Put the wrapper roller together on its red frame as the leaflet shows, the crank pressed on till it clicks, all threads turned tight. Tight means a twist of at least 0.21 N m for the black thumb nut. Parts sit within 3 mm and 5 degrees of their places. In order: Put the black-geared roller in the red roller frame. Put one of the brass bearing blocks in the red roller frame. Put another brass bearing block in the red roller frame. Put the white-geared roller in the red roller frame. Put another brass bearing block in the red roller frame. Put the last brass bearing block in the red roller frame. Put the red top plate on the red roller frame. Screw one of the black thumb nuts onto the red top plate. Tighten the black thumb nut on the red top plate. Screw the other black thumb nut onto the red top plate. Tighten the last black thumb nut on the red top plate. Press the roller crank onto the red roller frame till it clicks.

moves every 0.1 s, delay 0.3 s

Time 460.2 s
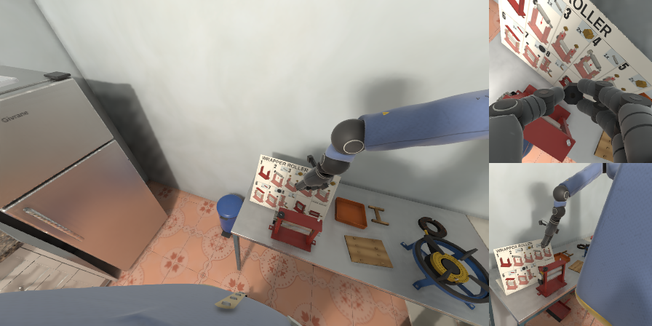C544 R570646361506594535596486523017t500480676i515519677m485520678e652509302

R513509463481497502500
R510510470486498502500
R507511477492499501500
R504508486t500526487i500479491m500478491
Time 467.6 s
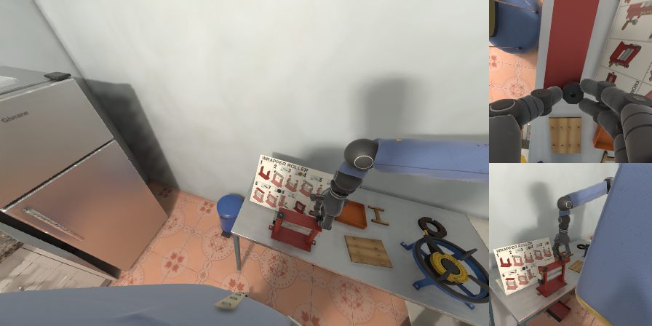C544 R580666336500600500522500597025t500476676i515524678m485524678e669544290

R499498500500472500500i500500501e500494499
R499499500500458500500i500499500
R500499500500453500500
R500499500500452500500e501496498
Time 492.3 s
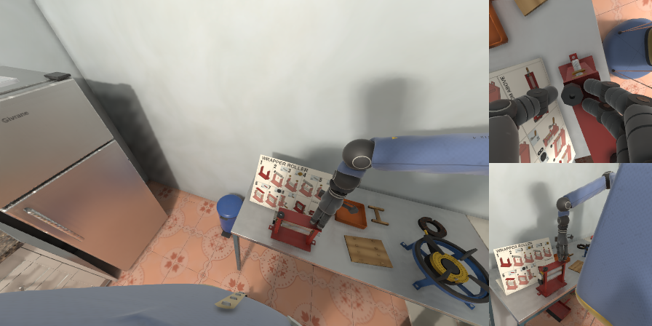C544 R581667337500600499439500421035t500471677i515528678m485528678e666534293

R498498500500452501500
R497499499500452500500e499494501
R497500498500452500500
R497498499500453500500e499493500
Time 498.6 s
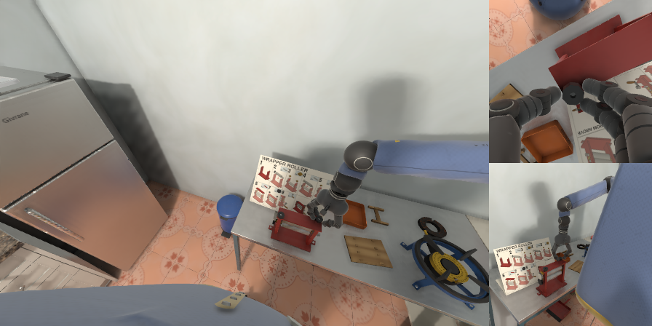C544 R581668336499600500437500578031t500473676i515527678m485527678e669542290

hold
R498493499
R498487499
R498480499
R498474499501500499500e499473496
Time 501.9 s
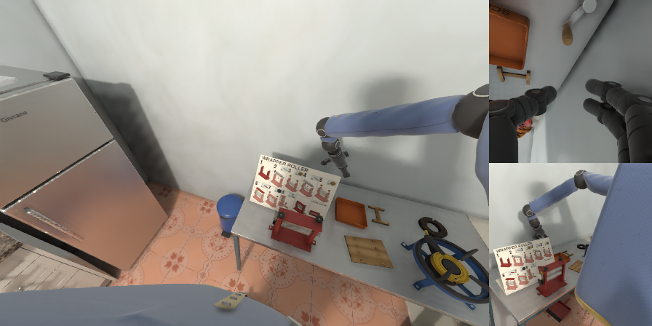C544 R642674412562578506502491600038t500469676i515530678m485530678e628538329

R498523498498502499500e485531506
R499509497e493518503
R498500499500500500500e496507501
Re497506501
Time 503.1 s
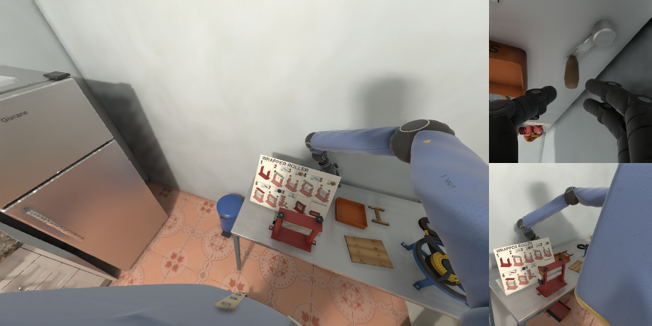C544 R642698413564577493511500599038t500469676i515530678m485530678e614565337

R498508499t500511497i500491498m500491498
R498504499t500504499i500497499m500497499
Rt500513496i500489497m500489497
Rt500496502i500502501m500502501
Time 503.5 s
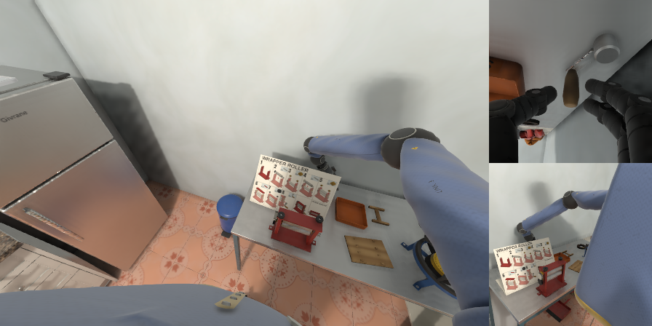C544 R642705413564577492512500599037t500470676i515529678m485529678e611572338

Rt500499502i500499501m500499501
Rt500494503i500494502m500493502
Rt500509497i500494498m500494498
Rt500502500i500499500m500499500
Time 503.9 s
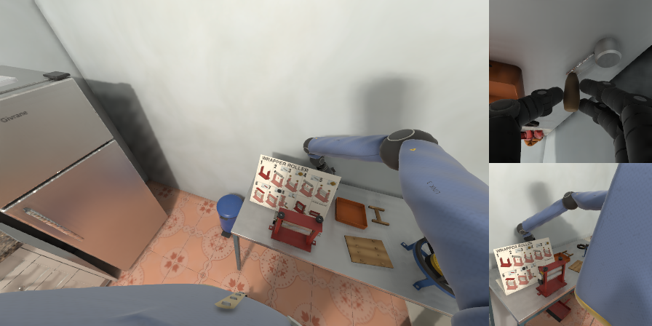C544 R641706413564577492512500599025t500476676i515524677m485524677e611573338

Rt500504500i500496500m500496500
Rt500501500i500499500m500498500
Rt500514494i500488496m500488496
Rt500526488i500481492m500480492
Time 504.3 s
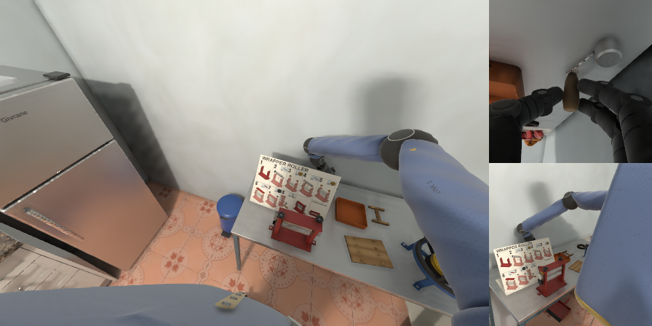C544 R641706413564577492512500599019t500478675i515519677m485520677e611573338

Rt500529486i500479491m500478490
Rt500528486i500479491m500477490
Rt500528486i500478491m500476490
hold
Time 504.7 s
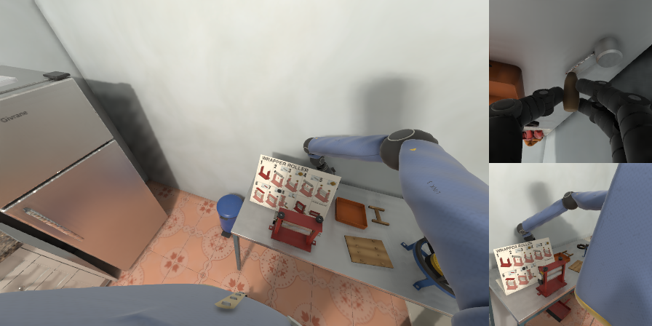C544 R641706413564577493512500599013t500481675i515516676m485517677e611573338

hold
R499487499500500500500
R499473499501499502500e510481499
R500458499504498505500e527462491
R500446498506498508500e540451482
R500441498507498509500
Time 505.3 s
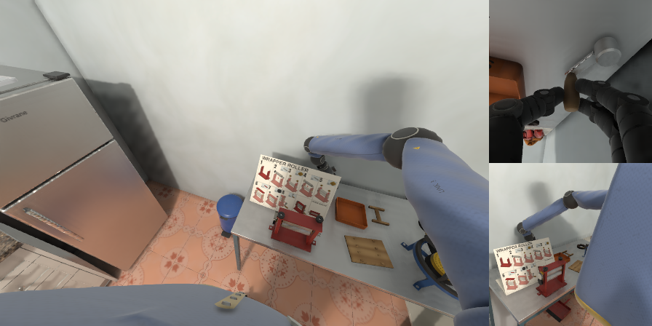C544 R641701413563578493511499599012t500481675i515515676m485517677e614568337

R500442498507498510500
R500442499507498510500e540459469
R500442499507497510500e536462469
R499442500507497510500e535464465
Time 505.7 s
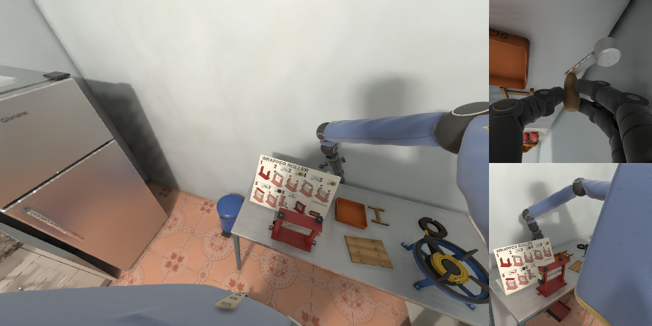C544 R641678413553585504508490599012t500481675i515515676m485517677e633545327

R500442499507498510500e533470464
R500442497507498510500e531475464
R499443495507498510500e530475461
R495446488506497511500e530478458
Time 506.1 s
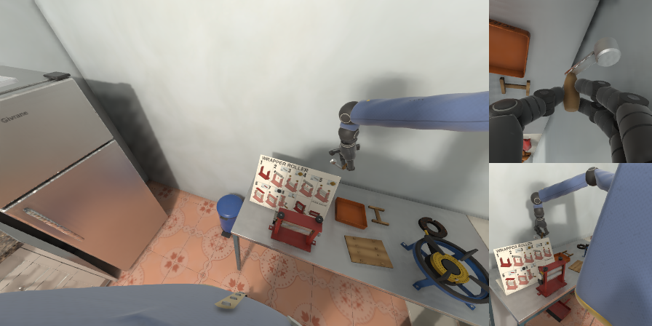C544 R641654413540590516506480598012t500481675i515515677m485517677e648528311

R491451478506497511500e532484454
R487466465507498510500e536494448
R482483455507498510500e537505445
R480500451506497510500e536514444
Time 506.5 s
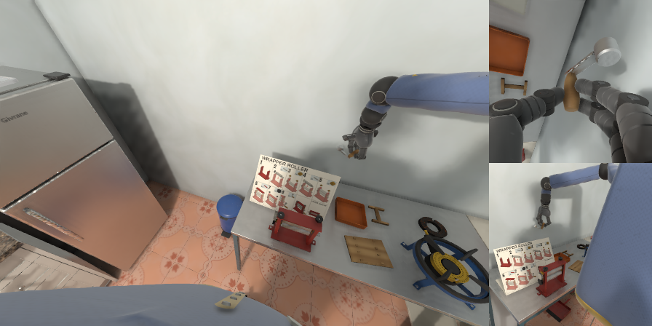C544 R639632408525593526506472596012t500481675i515515677m485517677e662517292

R480511450506497511500e533521445
R480517450506497511500e532527442
R480519451506497511500e529529441
R480519451506497511500e526530439
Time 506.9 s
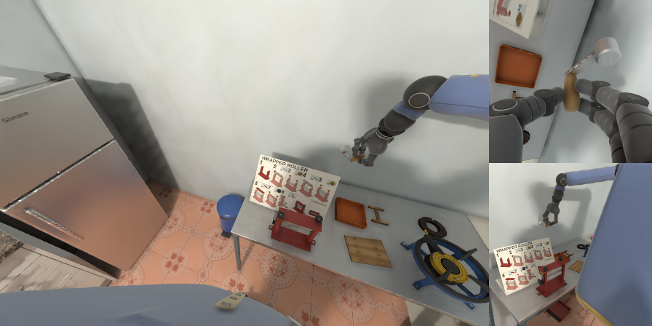C544 R631630388511593536507463593012t500481675i515515677m485517677e677521269

R480519451506497511500i500480491m500475488e523533437
R480520451506497511500e519534436
R480520451506497512500e515534434
R480520451506497511500e511533433
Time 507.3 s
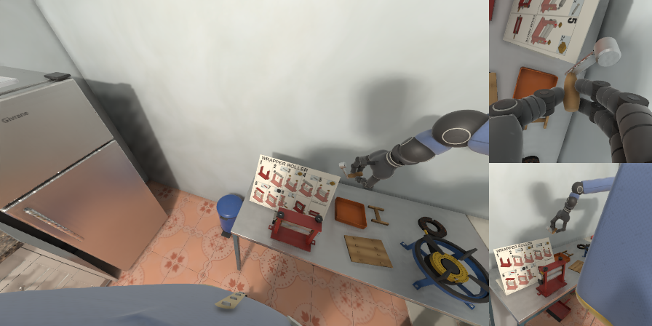C544 R622638368495589545509455589012t500481675i515515677m485517677e687533244

R480522451506497511500e507532432
R481526454506497512500e503530435
R483530458506496512500
R485538463506496511500
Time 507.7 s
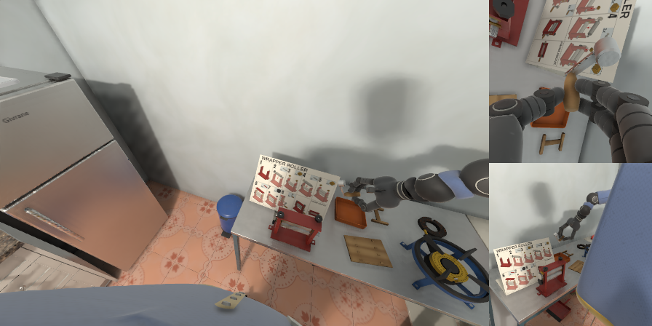C544 R615646350482584552513450586012t500481675i515515677m485517677e692542225

R488544468506497511500
R491549477506497511500
R495554485506497511500e498519493
R498556492506497511500
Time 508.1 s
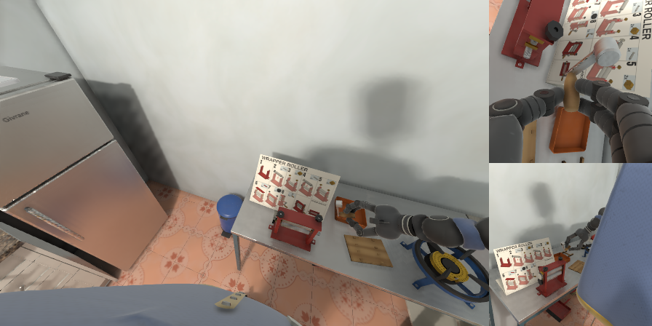C544 R608660333466575557517445582012t500481675i515515677m485517677e692554202

R499556497506497511500
R498557498506497511500
R496554499505497510500
R493544500504497508500
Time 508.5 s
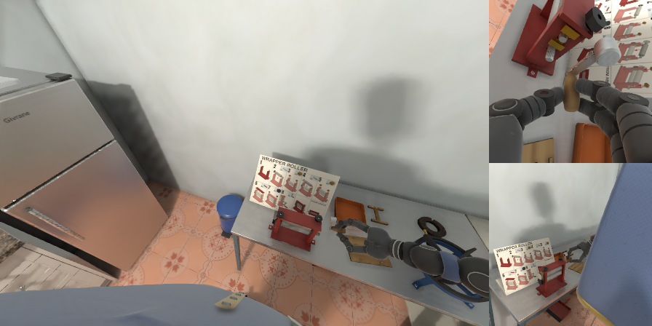C544 R606687328451562561524441578012t500481675i515515677m485517677e691566201

R491530501503499505500e496527515
R494515500e497516506
R497504499e499505501
R499499499500500500500e499503499
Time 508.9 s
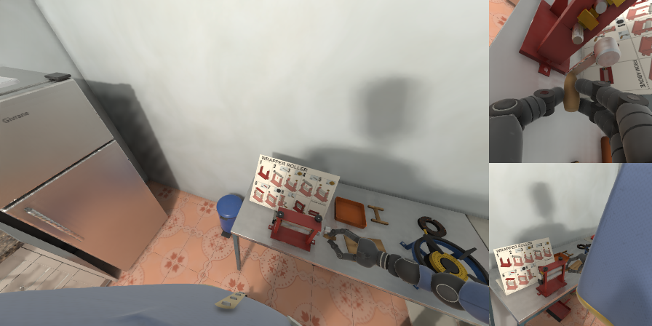C544 R603705329441551563528440575012t500481675i515515677m485517677e690579210

R499499499e500501499
hold
hold
hold
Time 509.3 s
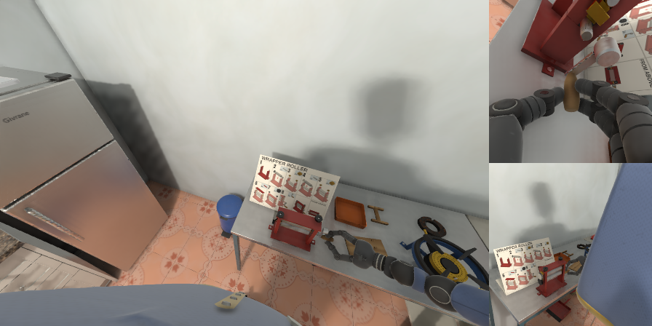C544 R603707329441551563528440575012t500481675i515515677m485517677e690581210

hold
R497500497
R496501494501500500500
R496501492502501500500
R495501491
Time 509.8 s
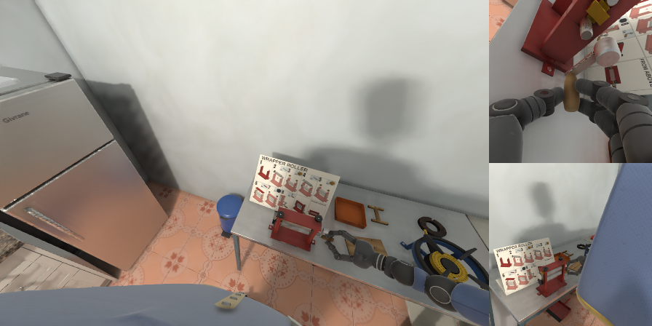C544 R603707329441551563528440575012t500481675i515515677m485517677e690581210

R494502491501501499500
R494502492501501499500
R494501495
R494499498
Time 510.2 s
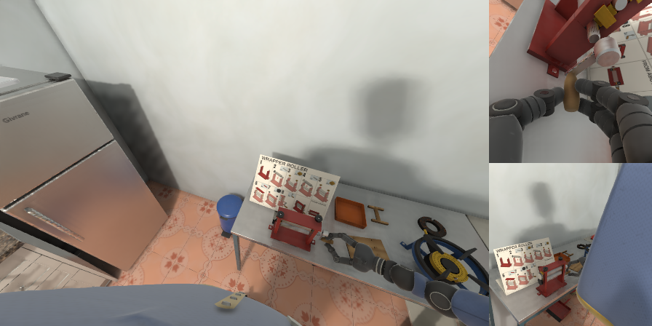C544 R601708325442550564529439574012t500481675i515515677m485517677e689582208

hold
R498499500
hold
hold
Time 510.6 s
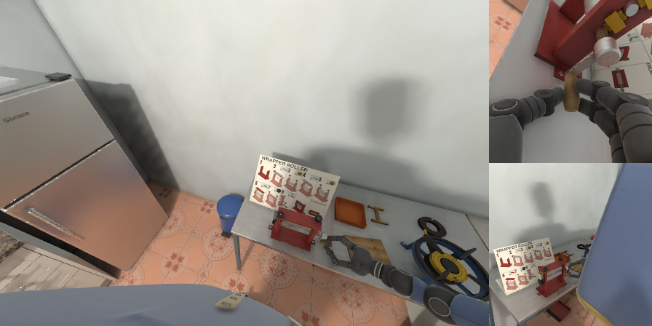C544 R599709324443550565529438573012t500481675i515515677m485517677e689583208

hold
R498498500
R497498500499500501500
R497498500
R497498501500499500500
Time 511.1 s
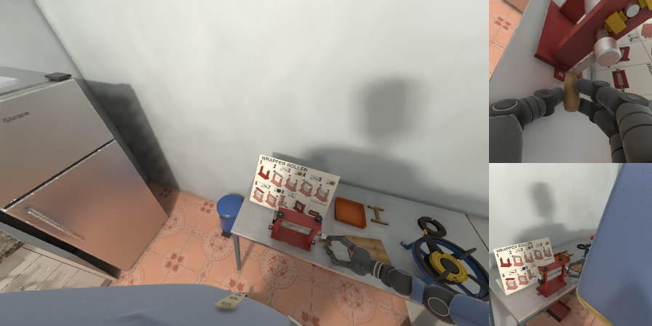C544 R599709324442550565529438573012t500481675i515515677m485517677e689583208

R496498501500499499500
R496499501t500527487
R496498500500500498500
R496498500
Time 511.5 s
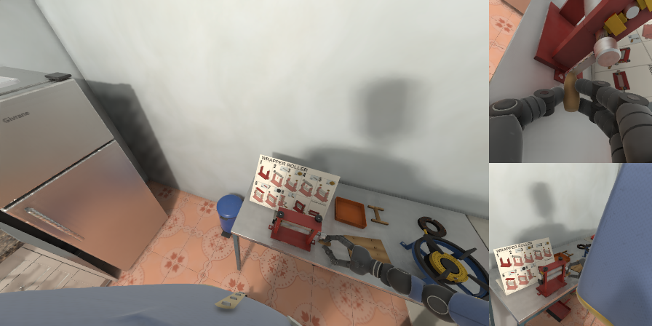C544 R598709324442550564528439574012t500481675i515515677m485517677e689583209

R495498501499501498500
R495499501499500497500
R495499501
R495499501499500498500
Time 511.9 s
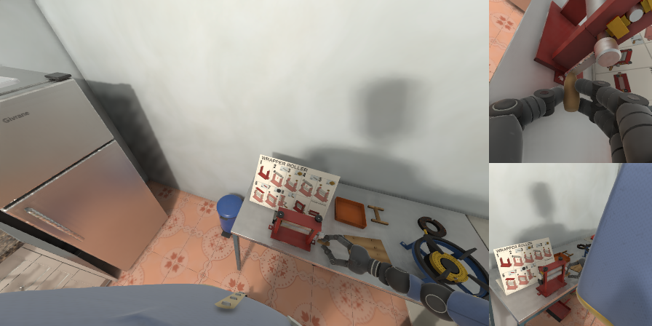C544 R596709325443552564527439574012t500481675i515515676m485517677e689583210

R494499501499500498500
R495499501499500497500
R495499501
R495499501499500498500
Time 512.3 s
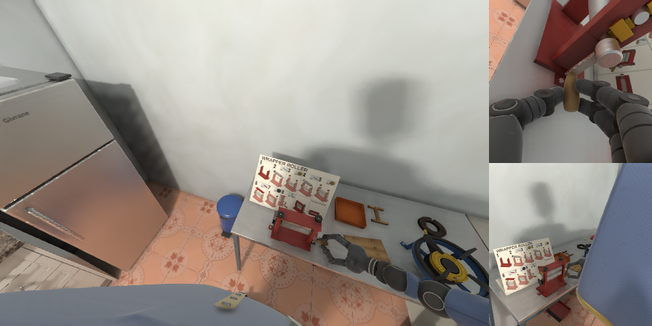C544 R595709325445554563526439575012t500481675i515515676m485517677e689583211

R495499501499500497500
R495499501
R494499501
R494499501500499498500e500499506
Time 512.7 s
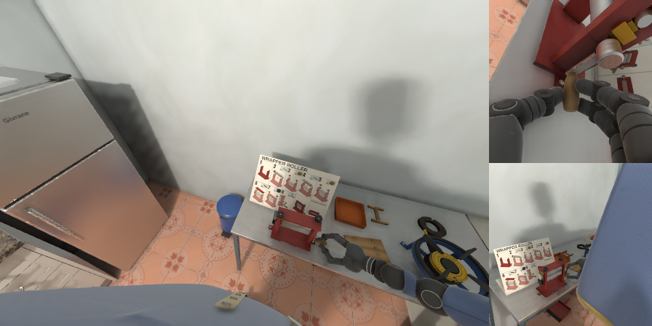C544 R594709326446556563524439575013t500481675i515515676m485517677e689583212

R494498502
R499498500500500499500
R500498498
hold
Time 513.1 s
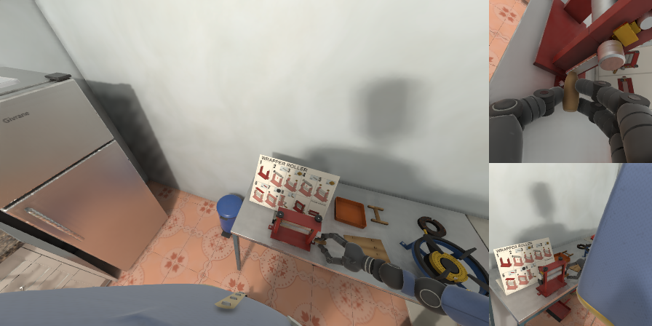C544 R593709326447557563523439575013t500480675i515515676m485516677e689583213

hold
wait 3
R501498499500500500500t500528486i500481493
R501498498501500502500
R499498499500500500500
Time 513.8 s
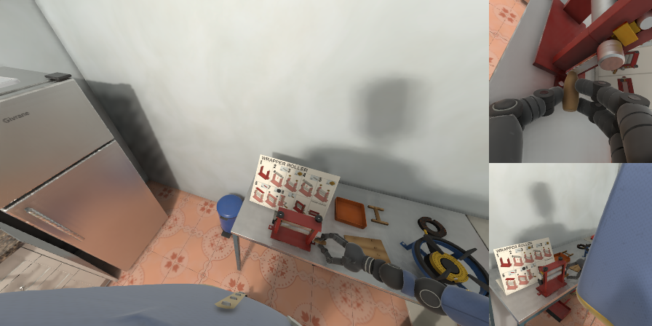C544 R593709326446556563524439575013t500480675i515515676m485516677e689583213

hold
hold
hold
hold
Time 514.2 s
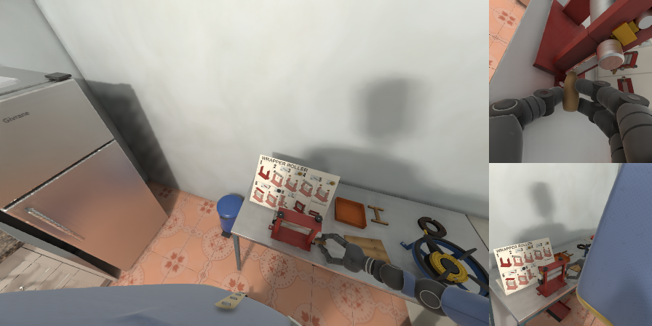C544 R593709326445555563525439575013t500480675i515515676m485516677e689583212

hold
Rt500523489i500485494m500480490
Rt500509497i500494498m500492497
Rt500499500i500501500m500501500
Rt500498500i500502500m500502500
Rt500497499i500504500m500503499
Rt500497499i500505500m500504499
Rt500490500i500512501m500512500
Rt500491501i500511501m500511501
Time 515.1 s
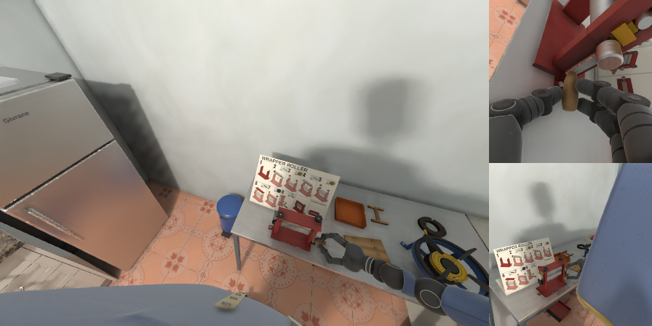C544 R594709326446556563525439575018t500477676i515517676m485519678e689583212

Rt500494501i500509501
Ri500505501
hold
R500496497
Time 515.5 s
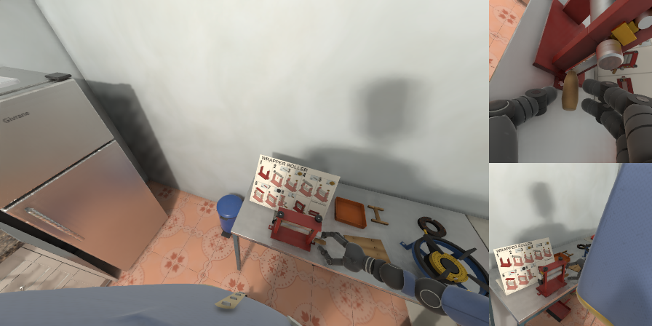C544 R594709326446556563525439575037t500469676i515527677m485528678e689583212

R503492494
R507486491
R511480490
R519472492
R524466495
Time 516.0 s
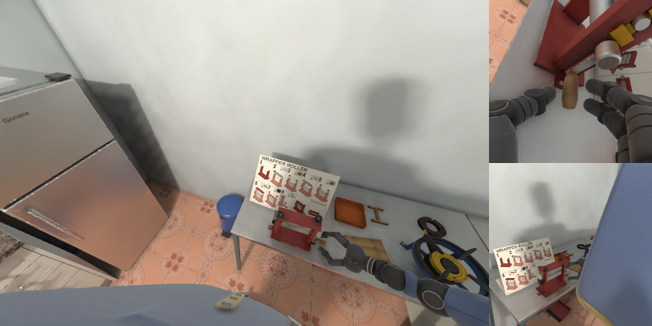C544 R594708325446556563524439575040t500468676i515530678m485530678e689582210

R526463497
R527464498
R521470498
R515478498
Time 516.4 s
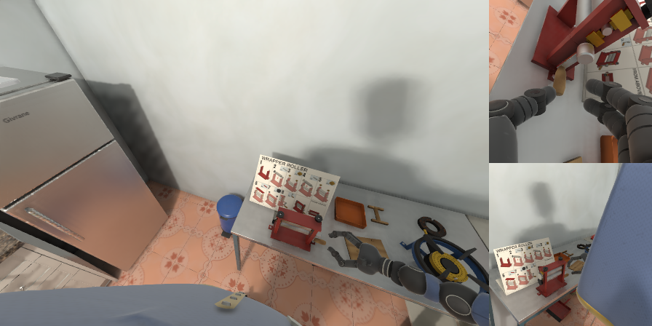C544 R602697322446556563525439575040t500468676i515530678m485530678e690574198

R508487500
hold
hold
hold
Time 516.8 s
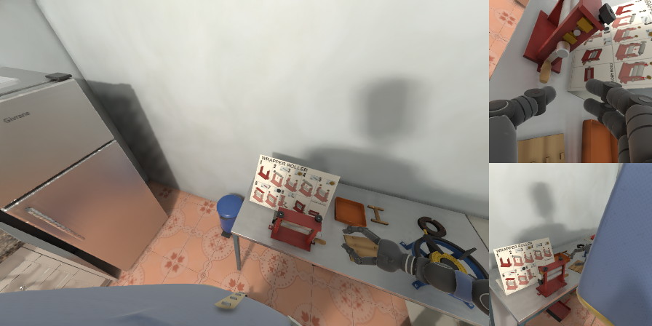C544 R612684321446556563525439575040t500468676i515530678m485530678e689566187

hold
hold
hold
hold
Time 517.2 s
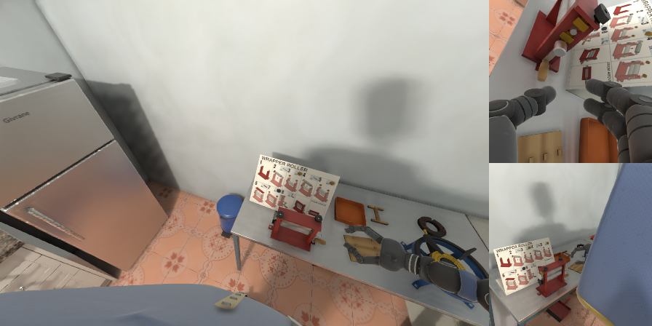C544 R613683321446556563525439575040t500468676i515530678m485530678e689566186

hold
hold
hold
hold
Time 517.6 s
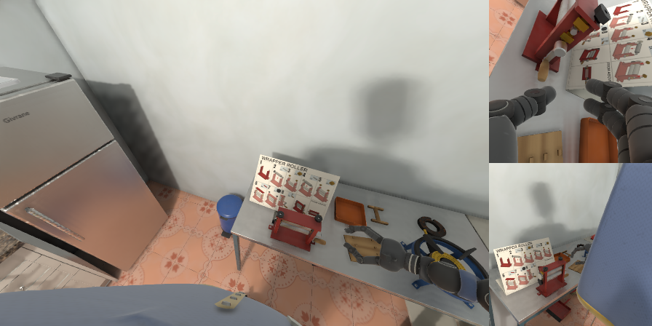C544 R613683321446556563525439575040t500468676i515530678m485530678e689566186

hold
hold
hold
hold
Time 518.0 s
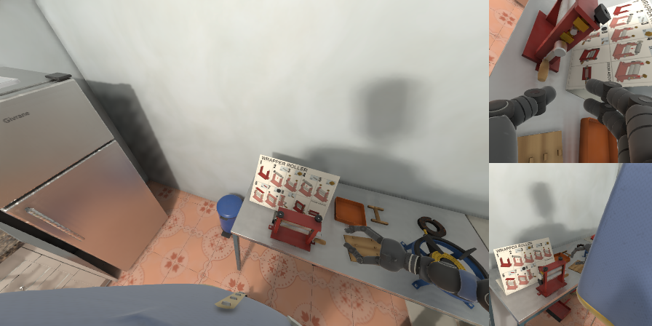C544 R613683321446556563525439575040t500468676i515530678m485530678e689566186

done
